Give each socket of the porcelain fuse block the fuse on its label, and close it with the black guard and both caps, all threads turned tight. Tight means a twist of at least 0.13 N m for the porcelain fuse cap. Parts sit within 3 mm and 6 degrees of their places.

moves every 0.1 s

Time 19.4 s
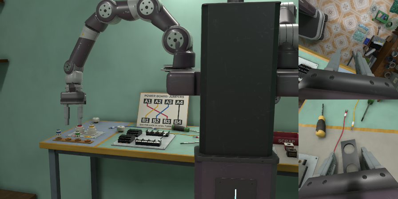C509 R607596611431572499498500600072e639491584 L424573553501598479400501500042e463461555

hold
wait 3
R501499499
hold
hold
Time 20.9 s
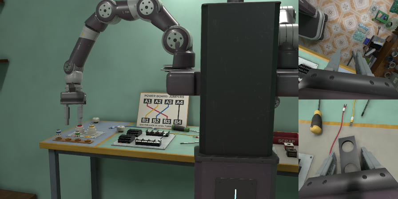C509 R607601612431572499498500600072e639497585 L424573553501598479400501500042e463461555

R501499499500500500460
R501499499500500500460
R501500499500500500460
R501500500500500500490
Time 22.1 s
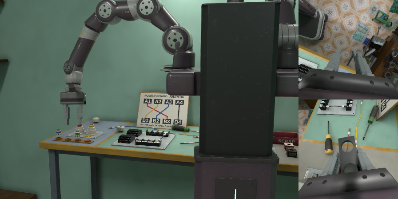C509 R591579609432573501500499600050e627474581 L424573553501598479400501500042e463461555

R450482490
R450483490
R455485491499498501500
R465489493499497501500
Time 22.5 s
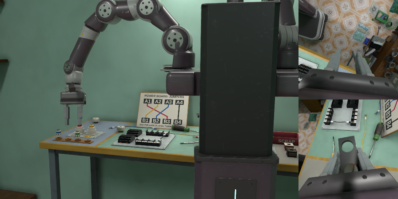C509 R569572606432573501501500600050e614467576 L424573553501598479400501500042e463461555

R477492495
R490496497
hold
hold
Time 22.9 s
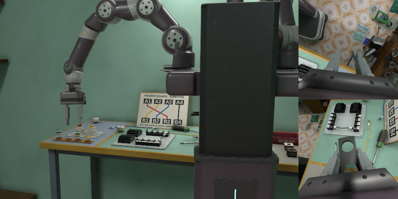C509 R563570605431573499499500600050e610466576 L424573553501598479400501500042e463461555

hold
L501499499 B500502500
B501508498
B501517496
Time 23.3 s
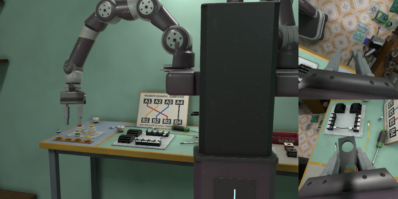C509 R562570605431573500500500600050e609466576 L423573553501598479400501500042e462461555

B502525494
B503533493
B503541491
B503548489
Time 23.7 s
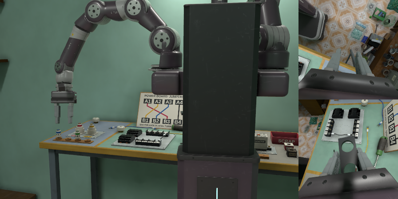C509 R550570608431573501502500600050e596466578 L410573559500598479400501502042e449461561

B504553488
B505557487
B505560487
B505562486
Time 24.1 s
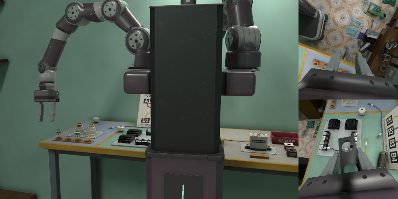C509 R530570615432573504506500600050e574466583 L387573571500598479400501506042e427461571

B506562486
B506562486
B505560486
B504557487
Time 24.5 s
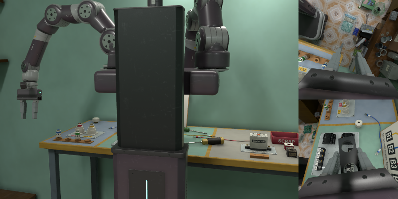C509 R507570623432573507510500600050e551466589 L363573586499598479401501511042e403461584

B504553488
B504548489
B503541491
B503533493
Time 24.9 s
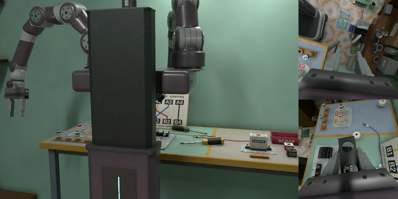C509 R490570630432573509513500599050e533466594 L344573597498598479401501514042e385460594

B502526494
B501518496
B501509498
hold
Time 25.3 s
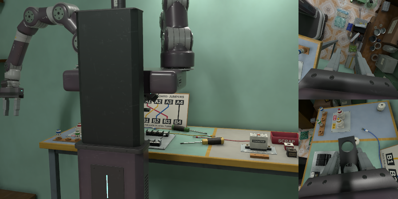C509 R483570632432573510514500599050e526466596 L337573602498598479401501515042e378460598

hold
hold
hold
hold
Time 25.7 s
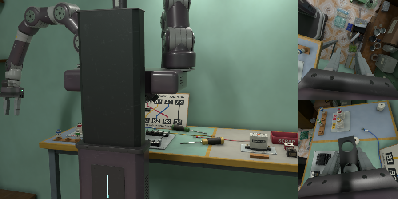C509 R484570632432573510514500599050e526466596 L338573602498598479401501515042e377461598

hold
hold
hold
R487500499500499500500
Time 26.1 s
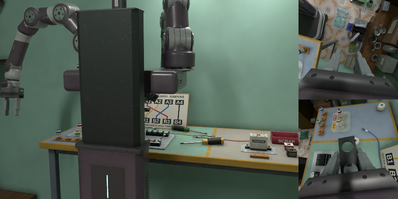C509 R484570632432573510514500599050e526466596 L338573602498598479401501515042e377461598

R470502499500497500500
R458503499
R452503500
R449503500501502501500
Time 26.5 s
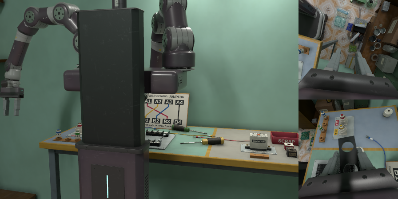C509 R466572633432573507512501599050e515469597 L338573602498598479401501515042e377461598

R450503500501503501500
R450503500501505501500
R449503501500507501500
R449504501500508501500
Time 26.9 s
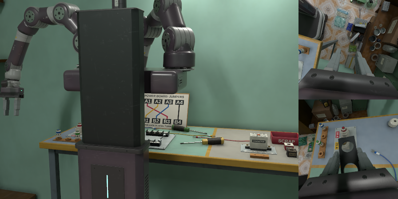C509 R444574634432573512518500598050e501473594 L338573602498598479401501515042e378461598

R450505501501508501500
R451508501501508501500
R454511501501507500500
R466514500
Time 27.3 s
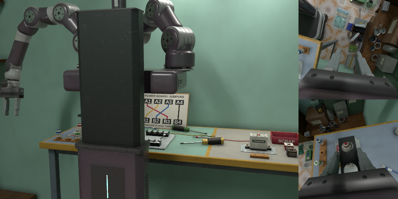C509 R422578635434573520529500596050e489481591 L338573602498598479401501515042e378460598

R480516499
R492510500
R499502500
R501499499
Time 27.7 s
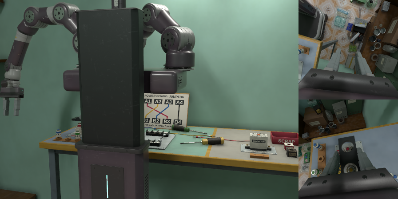C509 R417582635434572521530500595050e485487591 L338573602498598479401501515042e378460598

hold
R501501499
R500508499
R500515498
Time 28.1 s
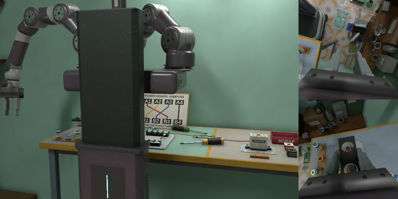C509 R417584634434573521530500595050e485488591 L338573602498598479401501515042e378460598

R501516498
R501514498
R501511499
R501509499
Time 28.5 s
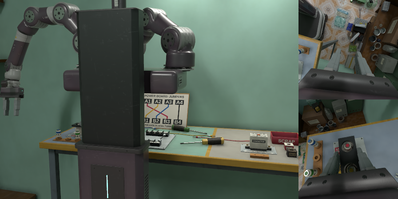C509 R416591634434572521530500595050e485495591 L338573602498598479401501515042e378460598

R501508499
R500507499
hold
R501500499
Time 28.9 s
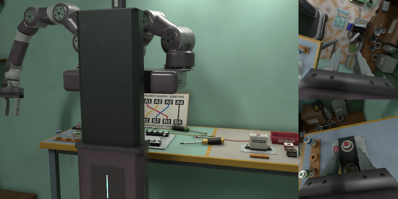C509 R416594634434572521530499595050e484498591 L338573602498598479401501515042e378460598

hold
hold
R501499499500500501522
hold
hold
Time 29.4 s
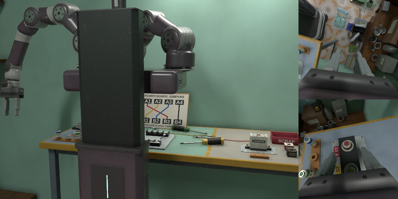C509 R416594634434572521530500595072e485498591 L338573602498598479401501515042e378460598

R501499499
R501492499 L506500506500500500521
R501478499 L516500518501501500500
R508468500500499498500 L526500529
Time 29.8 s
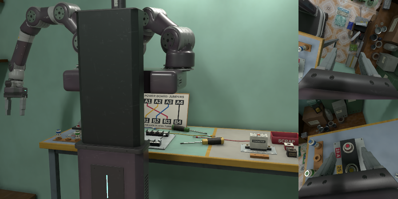C509 R417588634434572521530499595072e485494591 L342574607498598479401501516063e379460600

R521464499499495496500 L533501536502501500500
R531469498498485491500 L536501539503500500500
R538481496498471484500 L536502540503498499500
R546490496499462478500 L535502541503497499500
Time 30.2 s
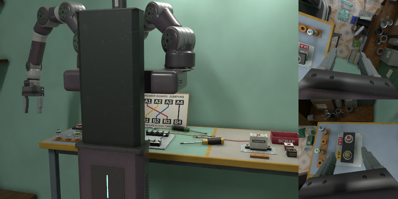C509 R430577633444583501499498600072e488475598 L357574624498598482401500515063e387459611

R552496497502459476500 L536503542503496499500
R555498498506459476500 L537502542504494499500
R557498499510459477500 L538501541504493499500
R556498502513459479500 L537501540504493499500
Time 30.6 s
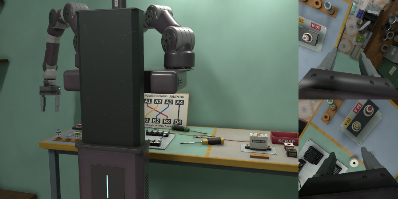C509 R454576633480597488441498581072e489466604 L373576643500599486400500506063e396459621

R553497504516459481500 L537501541504492500500
R552496504515458486500 L536501542504491500500
R554496503509456493500 L536502542505490499500
R557496502504455497500 L537501542505490499500
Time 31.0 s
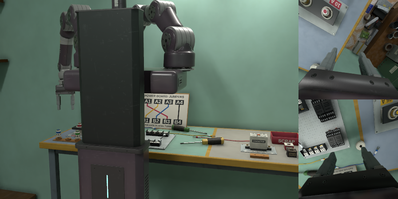C509 R477575634498600500404499529072e494459602 L389577661501600491400500492063e406462630

R560496502501456498500 L538501542504490500500
R561495501500460499500 L537501542504490500500
R560495501500467499500 L536502542504490500500
R552496501501476499500 L536503542504489500500
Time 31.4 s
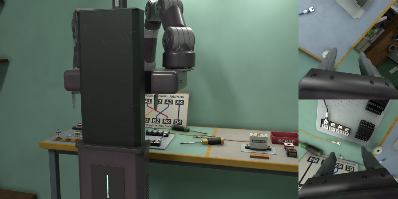C509 R502573635499600500403499475072e509453605 L405578680501600496403500477063e417467638

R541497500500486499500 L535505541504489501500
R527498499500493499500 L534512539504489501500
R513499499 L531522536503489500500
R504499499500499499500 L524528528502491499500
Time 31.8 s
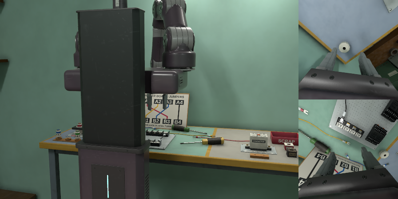C509 R511573635499600500406499466072e517452606 L419586696500600499408499462063e426478645

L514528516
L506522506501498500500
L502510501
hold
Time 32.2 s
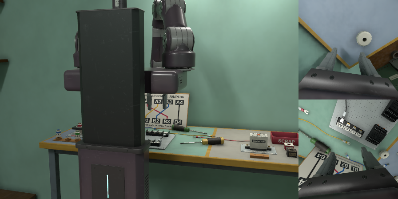C509 R511573635500600500406500466072e517452606 L421593699500600499409500459063e429490647

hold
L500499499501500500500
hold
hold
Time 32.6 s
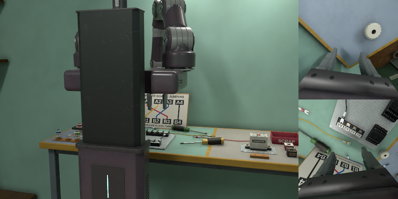C509 R511573635500600500406500466072e517452606 L421594699500600500409500459063e429490647

L498498488
L495498476
L492498466
L491499462
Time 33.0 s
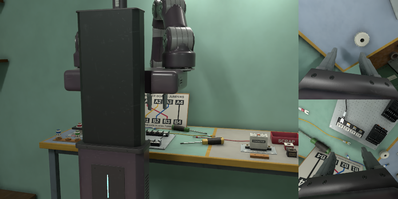C509 R511573635500600500406499466072e517452606 L418593688500600500409500459063e427483645

L493499468
L495499477
L498499488
hold
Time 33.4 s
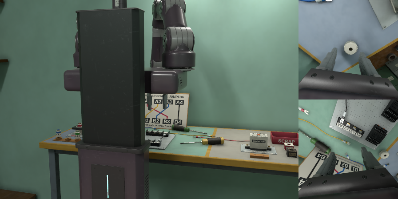C509 R511573635500600500406500466072e517452606 L416593681500600500409500459063e425478642

hold
L500499491
L499499485
L499498489
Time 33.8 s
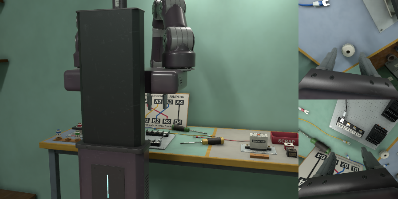C509 R511573635500600500406500466072e517452606 L416593677500600500409500459063e424476641

L500498495
hold
hold
L501507501
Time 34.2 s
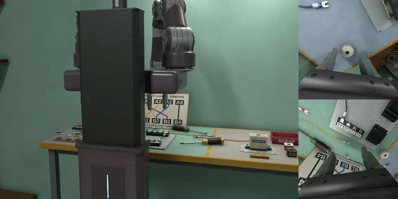C509 R511573635500600500406500466072e517452606 L416594677500600500409500459063e424476641

L502515502
L501517502
L500514500
L501507499
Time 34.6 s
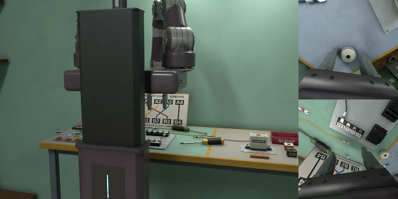C509 R511573635500600500406500466072e517452606 L416601678500600500409500459063e424483642

L501501498
hold
hold
L501499499500500500460
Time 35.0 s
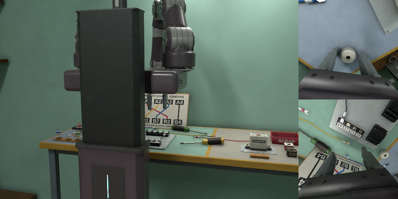C509 R511573635500600500406500466072e517452606 L416601677500600500409500459063e424483642

L501499499500500500460
L500498499500500500460
L500498499500500500490
L501497499500500500490
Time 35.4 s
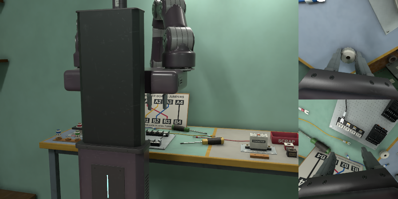C509 R511573635500600500406500466072e517452606 L416601677500600500409500459041e424483642

L501488499500500500490
L502476498500499500500
L508465495500492500500
L515460492500482500500
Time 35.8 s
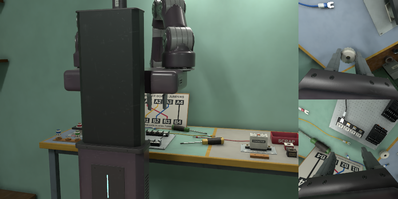C509 R511573635500600500406500466072e517452606 L418590677500600501413500451041e425474641

L518466490500471500500
L519475490499462499500
L518481491499457499500
L517485491499456499500
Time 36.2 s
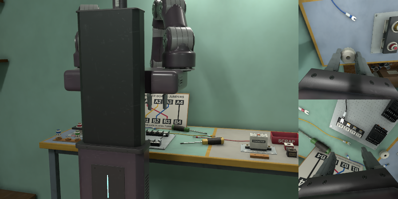C509 R511573635500600500406500466072e517452606 L426579673500600500454500411041e430463637

L519486490500457500500
L521485489500457500500
L525484487500457499500
L527484485500459499500
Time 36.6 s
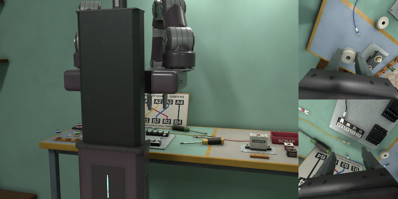C509 R511573635500600500406500466072e517452606 L436573668500600500517500402041e436456634

L525486487500469500500
L521489489499480500500
L512494493499490499500
hold
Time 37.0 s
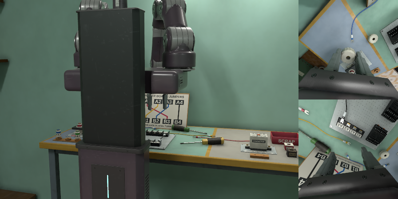C509 R511573635499600500406499466072e517452606 L443570664500600500542500409041e441451631

hold
hold
hold
B500500504
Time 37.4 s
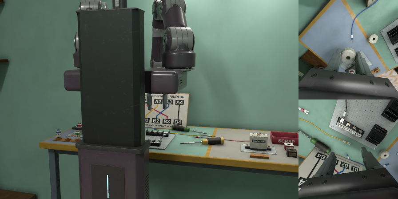C509 R511573635500600500406500466072e517452606 L442570665501600500542499409041e441451631

B498499514
B496497529
B495496544
B494495556
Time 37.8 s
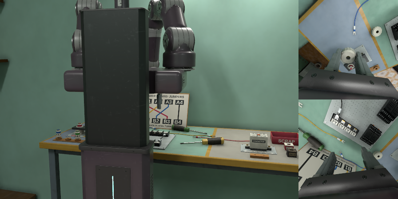C509 R502573636499600500410499456072e512452607 L431570658501600500551499414041e435451626

B492494564
B492494569
B492494569
B492494566
